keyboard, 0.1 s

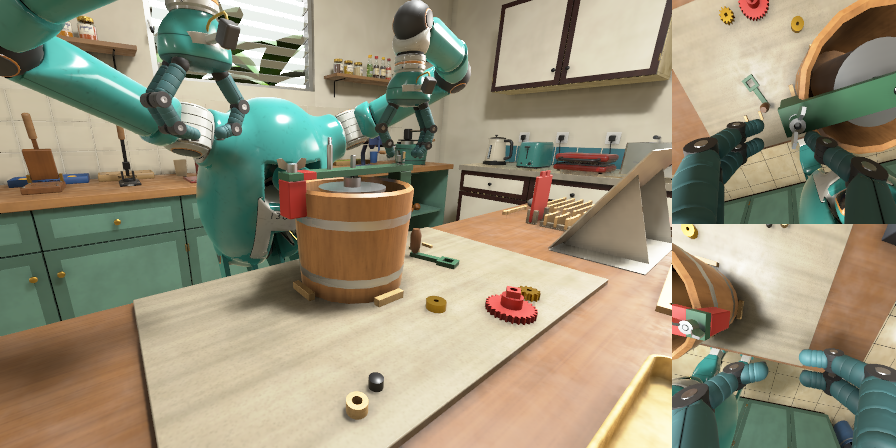R -175 9 438, -2 100 1, -60 0 -80, 29, tips 0 -24 129, 12 22 131, -12 23 131. L 144 32 675, 0 100 -1, -97 0 -25, 44, tips 0 31 145, 12 -29 146, -12 -30 147. Base. Camera 296, 0 28 96, 100 0 0

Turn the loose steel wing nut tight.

L> d8 f1 w4 q2 x1
